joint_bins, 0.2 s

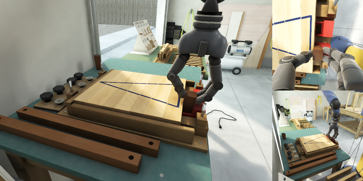R joints 97 26 -127 130 -60 -18 -8, 502 -102 94, 3 0 -100, -96 -27 -3, 25, tips 0 -24 176, 15 24 178, -15 24 178. Torso joints 846. Base. Camera 416 316 310, 49 -74 -46, -83 -55 1

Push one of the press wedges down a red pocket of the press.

126 128 128 126 129 127 127 16 128 128 128 128 128 128 128 128 128 128 128 128 128
